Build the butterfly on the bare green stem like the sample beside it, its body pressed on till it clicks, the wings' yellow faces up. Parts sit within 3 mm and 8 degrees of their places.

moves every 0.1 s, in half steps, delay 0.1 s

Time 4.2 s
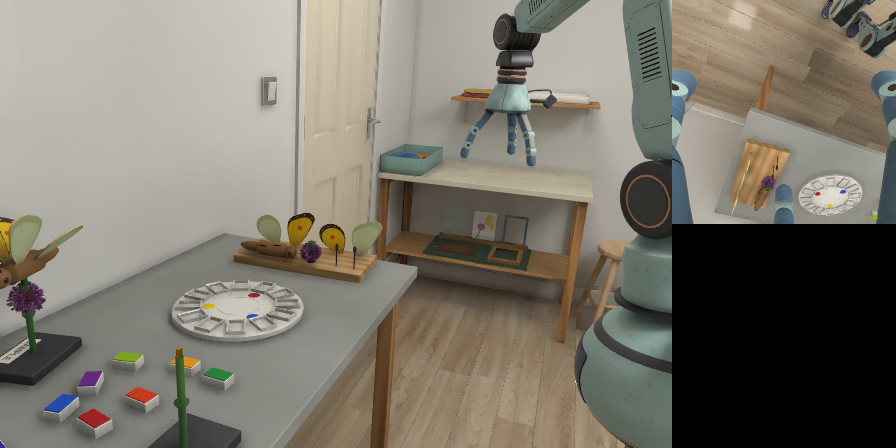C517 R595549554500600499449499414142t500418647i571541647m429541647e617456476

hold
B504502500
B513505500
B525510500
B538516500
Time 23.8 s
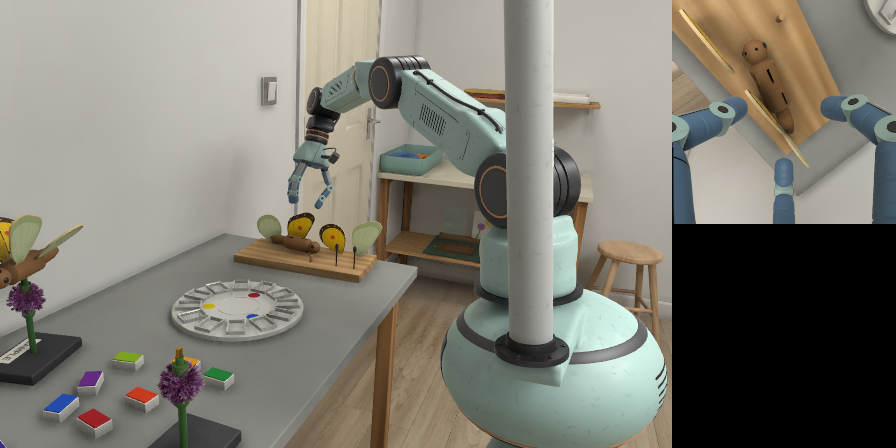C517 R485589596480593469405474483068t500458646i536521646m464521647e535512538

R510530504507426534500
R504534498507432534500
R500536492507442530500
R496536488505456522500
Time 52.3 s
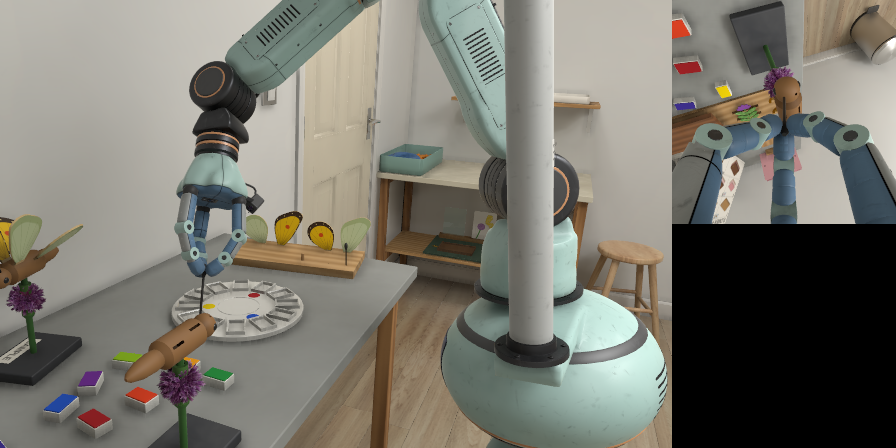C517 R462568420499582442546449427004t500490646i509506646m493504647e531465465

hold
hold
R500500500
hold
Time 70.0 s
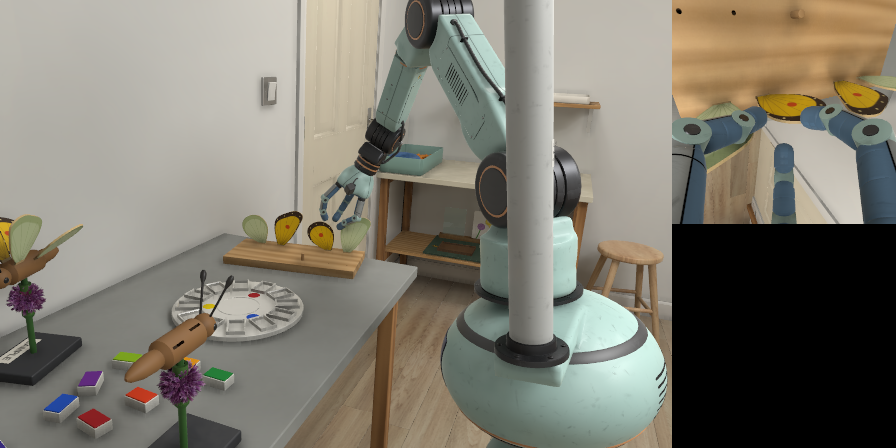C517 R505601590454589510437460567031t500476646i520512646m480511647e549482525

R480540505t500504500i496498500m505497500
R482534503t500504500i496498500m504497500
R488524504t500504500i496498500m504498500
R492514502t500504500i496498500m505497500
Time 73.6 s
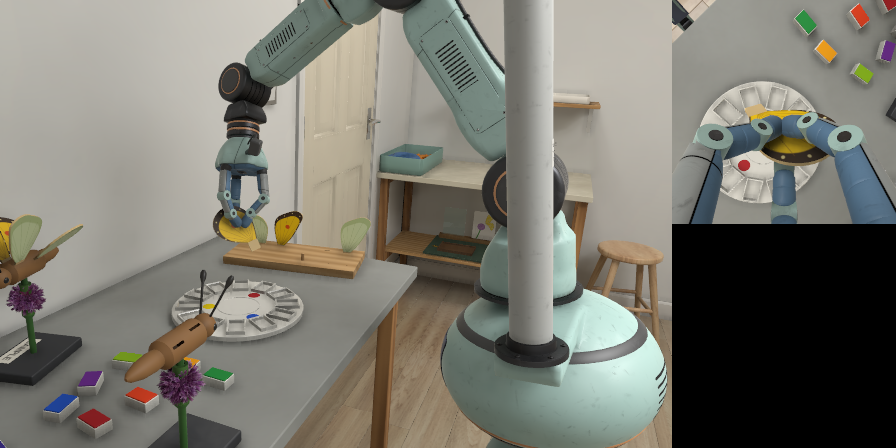C517 R461573488503590457401507508001t500491645i506502645m492505647e528470487

R452484384476476493500
R454486384476478493500
R454488382476478495500
R458488384476478495500
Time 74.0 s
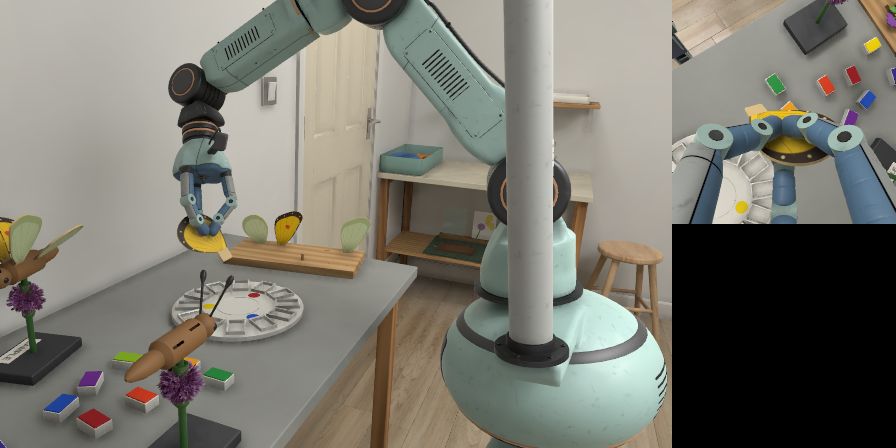C517 R453569465516583446401513491001t500491645i506502645m492505647e517477481

R458490384476478495500
R458492382474478495500
R461492380474480497500
R465494381476482497500
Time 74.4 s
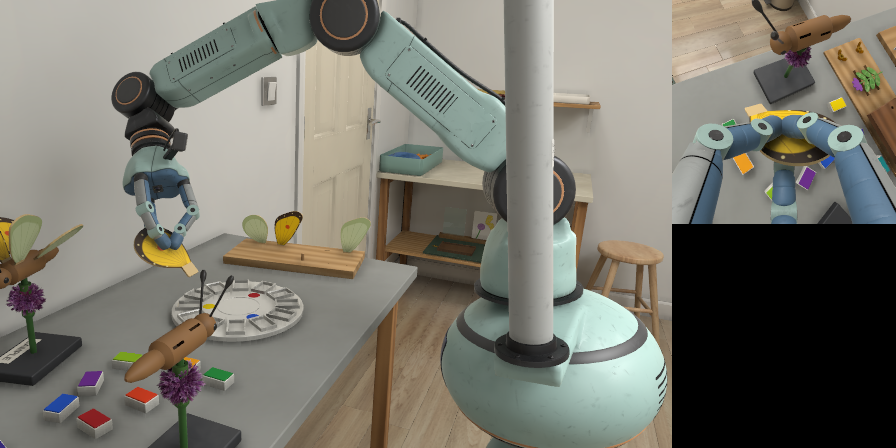C517 R443566436531570436406514469000t500491645i506502645m492505647e505487473

R469496381476484497500
R476500389480488499500
R484504401486492499500
R497510422490496500500
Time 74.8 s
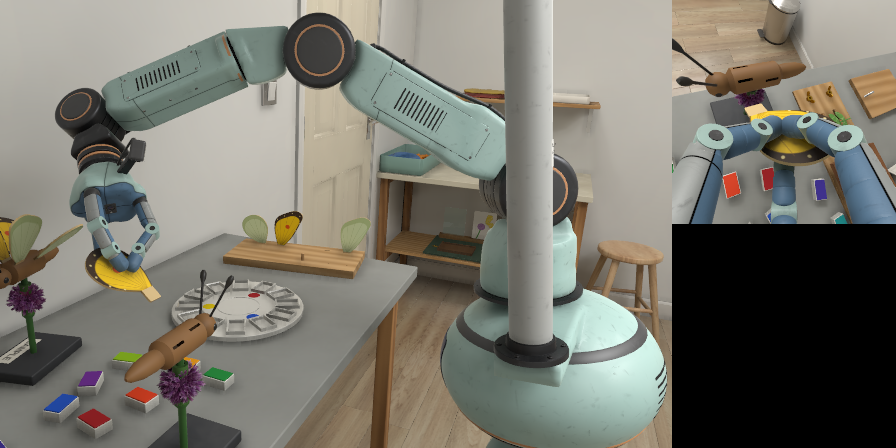C517 R438565411540560430410510457000t500491645i506502645m492505647e496500463

R508516446i488500495m516490489
R515516471
R516514489
R510508498
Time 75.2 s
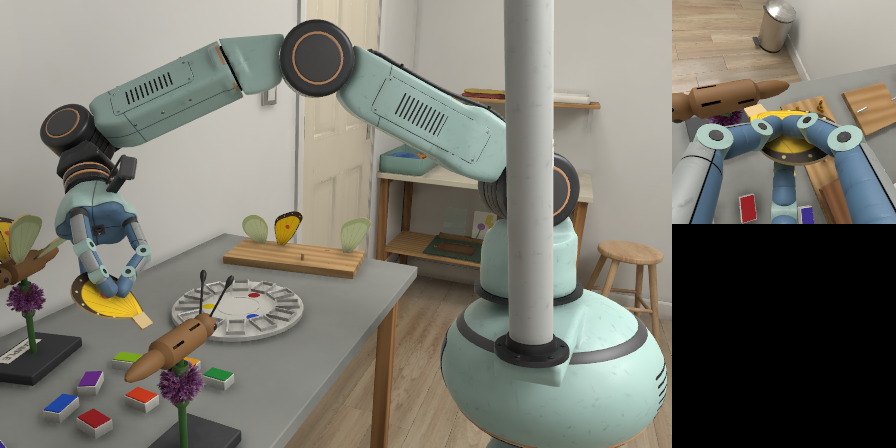C517 R440568401541557429411509456001t500491645i506502645m492505647e495503457

hold
hold
hold
R502504498504504498500
R506508498508508496500
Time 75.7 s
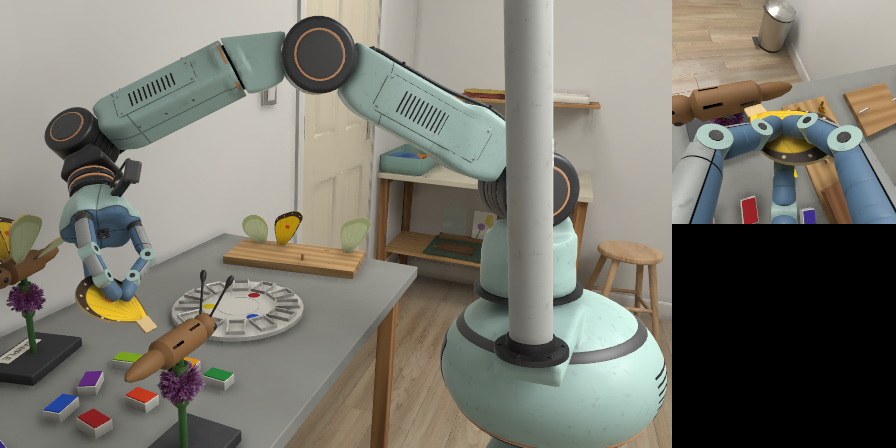C517 R441569401541557429411509456001t500491645i506502645m492505647e495501457

R508508496
R508508496
R506508496
R508508496
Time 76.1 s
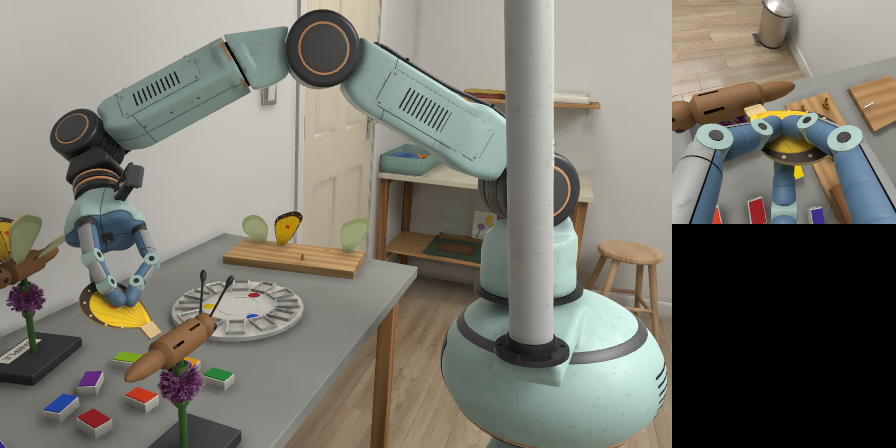C517 R442571400539559429409512460001t500491645i506502645m492505647e497499456

hold
hold
hold
hold
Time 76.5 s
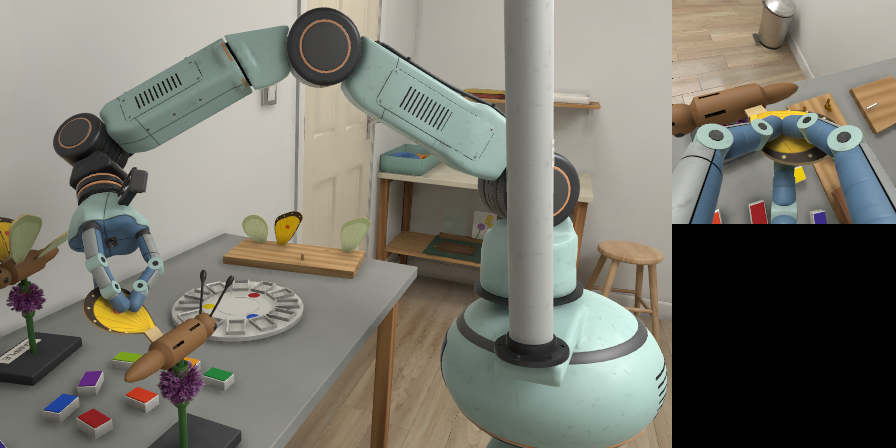C517 R443572399539559429409512460001t500491645i506502645m492505647e497499456

R504502496504498500500
R508506492506496500500
R506508494502498498500
R504510498498500494500i488501494
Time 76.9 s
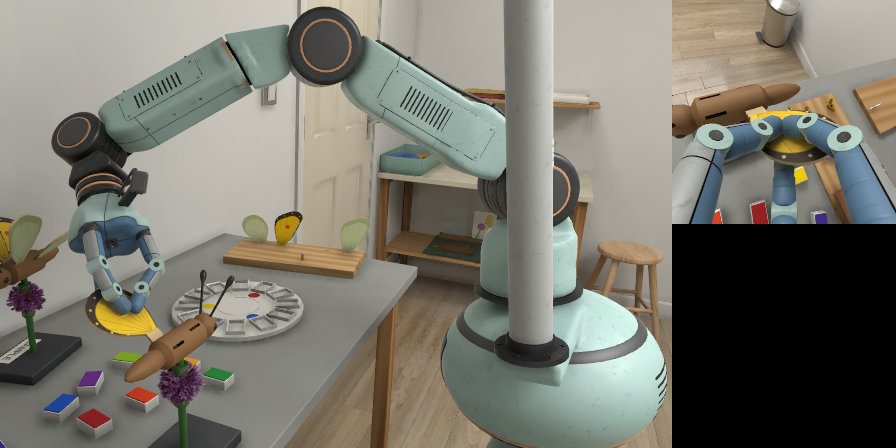C517 R444572399540561431410512458000t500491645i506502645m492505647e497499455

R502506502
R500502502498500498500
hold
R500500500
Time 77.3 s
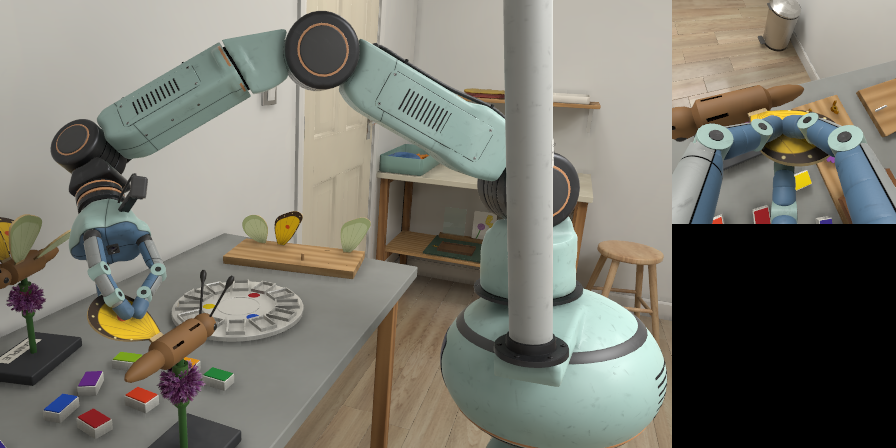C517 R445574399542559431410515458001t500491645i506502645m492505647e496500455

Rt500505498i492499497m513492492
Rt500502499i497500499m505497498
Rt500499500i501501500m499500500
Rt500497500i503502500m497501500
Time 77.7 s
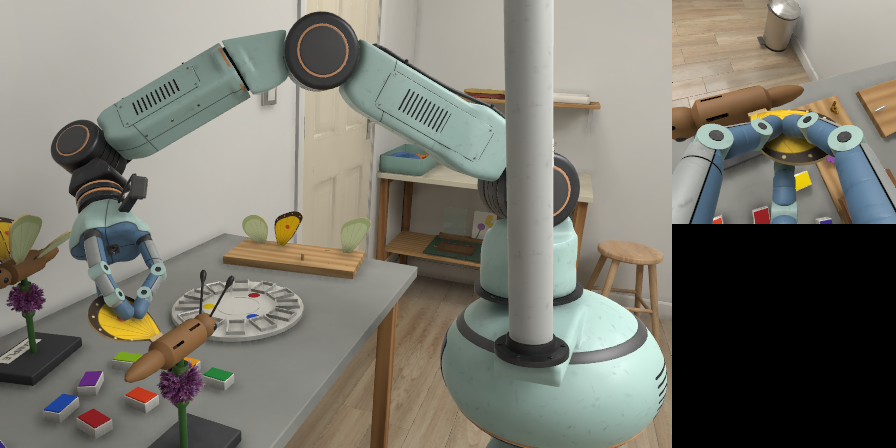C517 R445574399542559431410514458002t500491646i507502646m491505647e496500455

Rt500495500i504503500m496502499
Rt500493500i507505500m494503499
Rt500495501i506505501
Ri504503501m497501500
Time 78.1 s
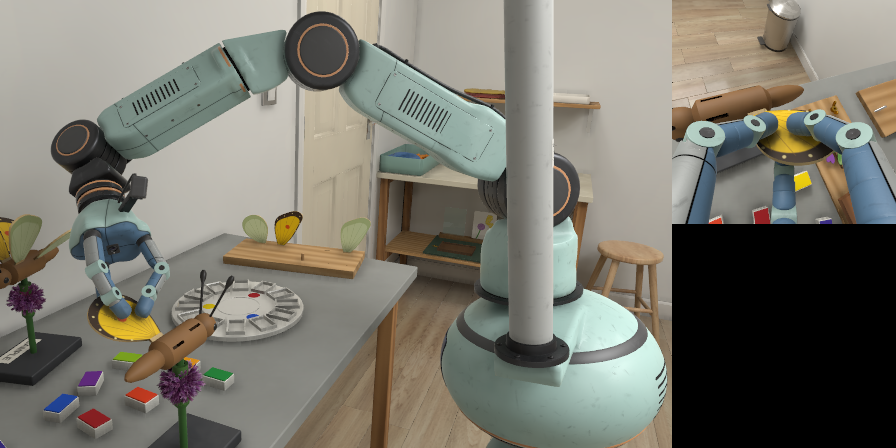C517 R445574399542559431410514458014t500484646i512506645m487508646e496500455

hold
hold
R496492508t500490500i509506500m492505500
R489484518
R481472533
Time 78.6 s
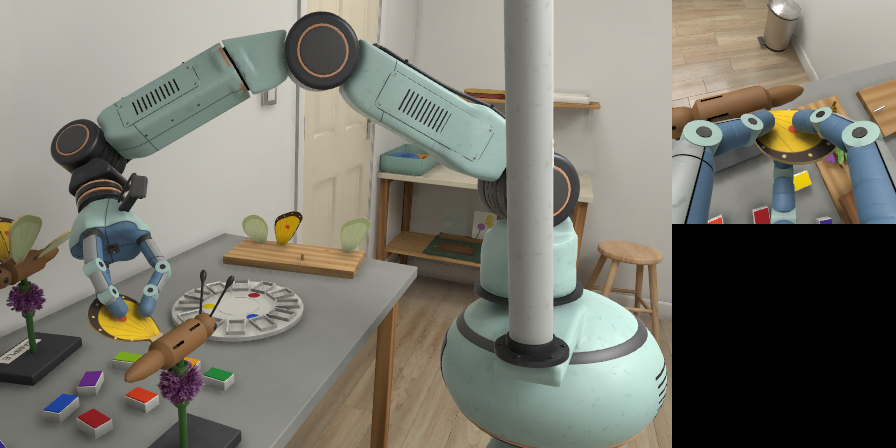C517 R445574399542559431410515458019t500483646i515508646m484509647e496500456

R476464549
R479470567502502500500
R489480586506504500500
R498488604512508500500
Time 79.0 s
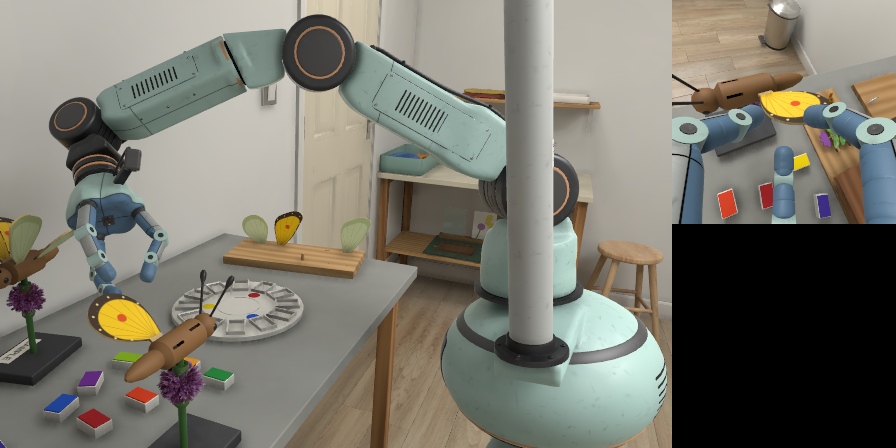C517 R440567407541559431410514459038t500473646i523513646m477513647e496501461

R505494620516510499500
R509498626520514499500
R511502629522516499500
R515504627524518501500
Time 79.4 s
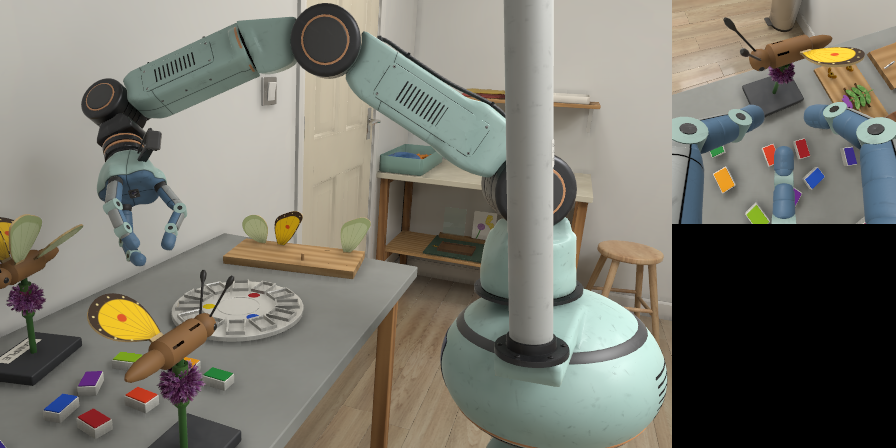C517 R440565435536567435407519468038t500473646i524514646m477513647e499495471

R517504625526518501500
R517506625526518501500
R517508627526520501500
R519510627524522501500
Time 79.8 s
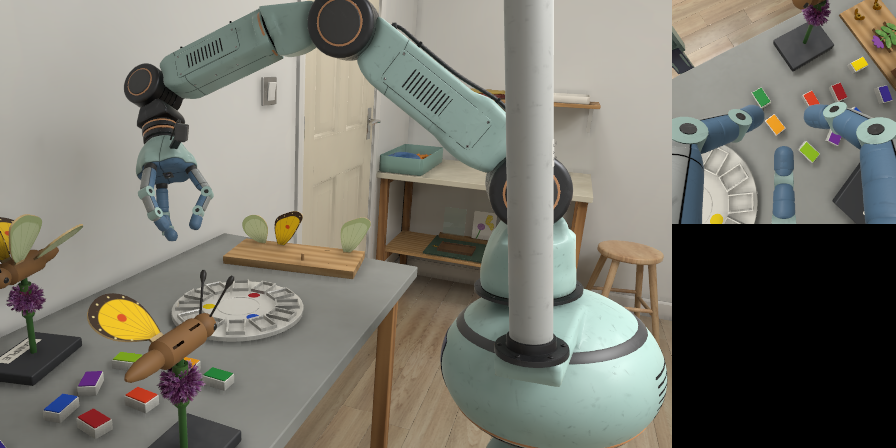C517 R443566459528576442404522483038t500473646i524514646m477513647e506489481

R519510625524522503500
R519512625522520503500
R519512625522520503500
R519514623522522505500
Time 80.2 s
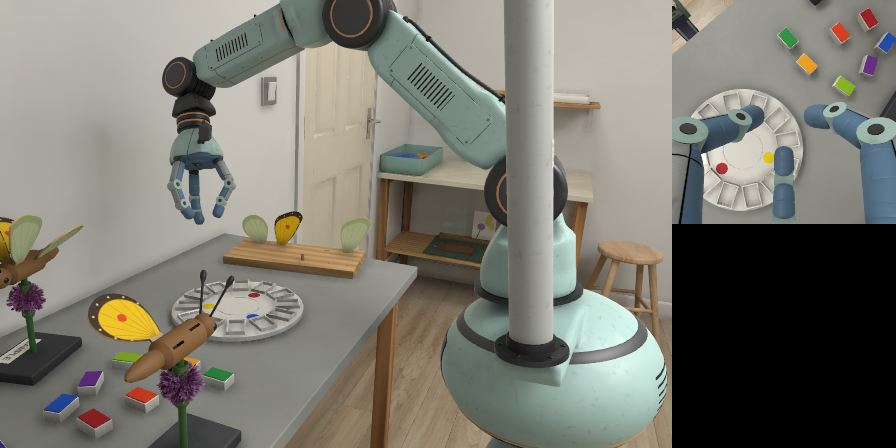C517 R446569491516587453402521505038t500473646i524514646m477513647e512485490

R521514623522522505500
R521514623520522505500
R519516625520524507500
R519520625520524507500
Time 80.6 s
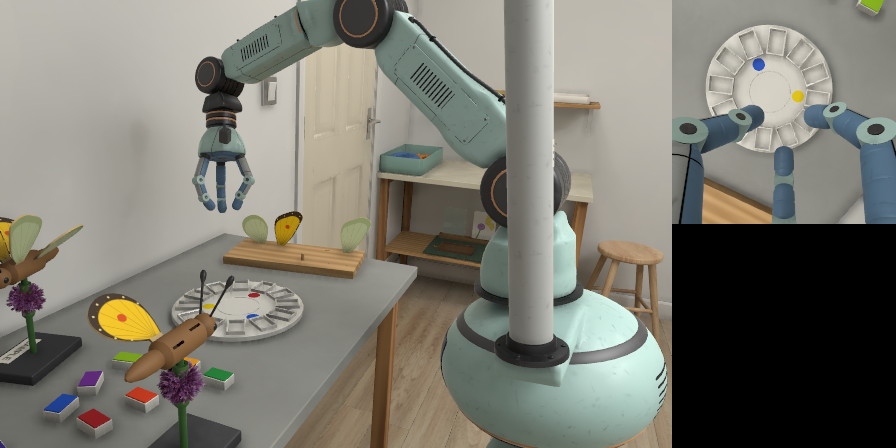C517 R450572518506593465404516524038t500473646i524514646m477513647e517485498

R521520625520524509500
R521520623518524509500
R521522621518524509500
R519526621518524511500
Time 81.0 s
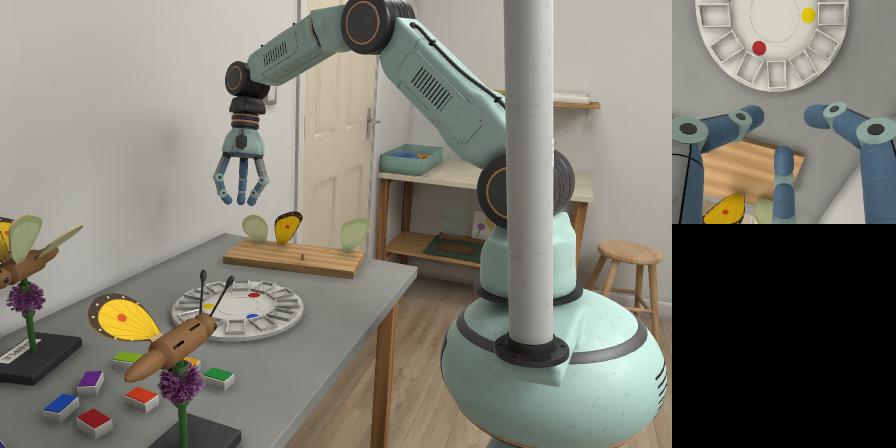C517 R454577546495597477410506543038t500473646i524514646m477513647e520487508

R517526623518526513500
R517528621516526513500
R517532621516524511500
R514536617514520511500
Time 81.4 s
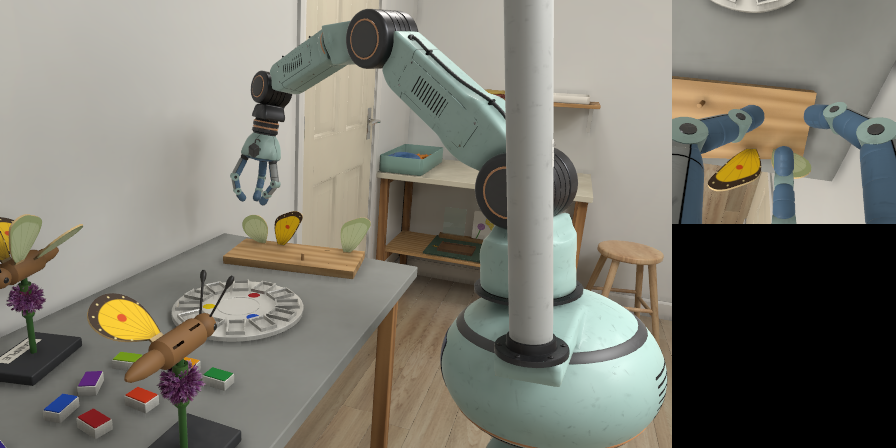C517 R458583573484598491420493559038t500473646i524514646m477513647e523494518

R510540608510516508500
R505542588508510506500
R500540564506506506500
R497532538504504504500
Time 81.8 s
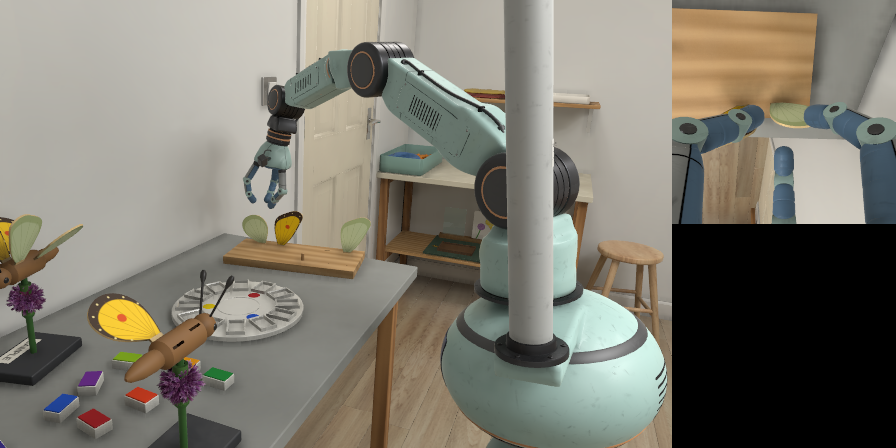C517 R460591596478598500428484568038t500473646i524514646m477513647e524508529

R497524518
R496512506
R498504500
hold
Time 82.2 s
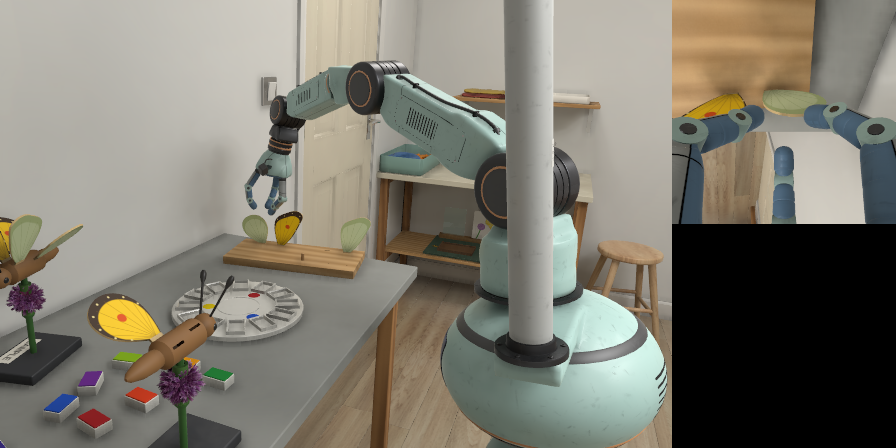C517 R460596602476597502430482569038t500473646i524514646m477513647e524515532

R500500500
hold
R500502500t500505500i496498500m504498500
R496512498502500498500
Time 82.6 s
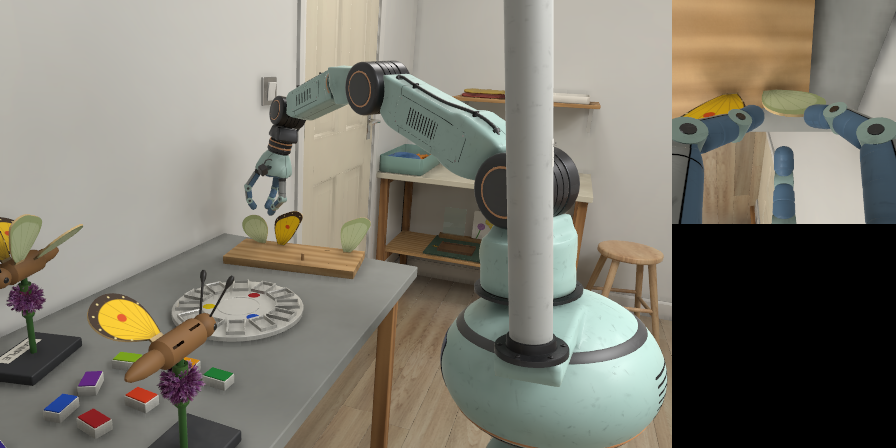C517 R459596602476597502430482569038t500473646i523514646m477513647e524515532

R492524498t500505500i496498500m504498500
R490536498502500498500t500505500i496498500m504497500
R490544500t500504500i496498500m504497500
R490546502502500500500t500505500i496498500m504497500
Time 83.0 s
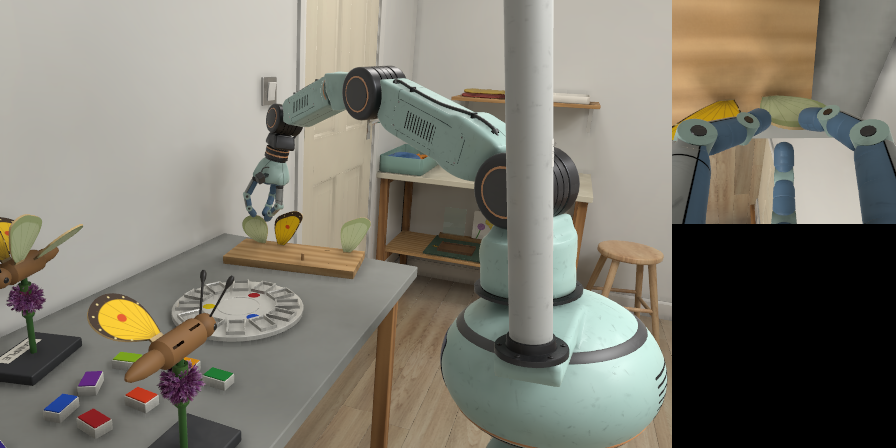C517 R458602602478597503429481568026t500480646i519511646m482510647e522517532

R490538502t500505500i496498500m505498500
R492526502t500505500i496497500m505498500
R496516500t500505500i496497500m505498500
R500508500t500505500i496497500m505497500
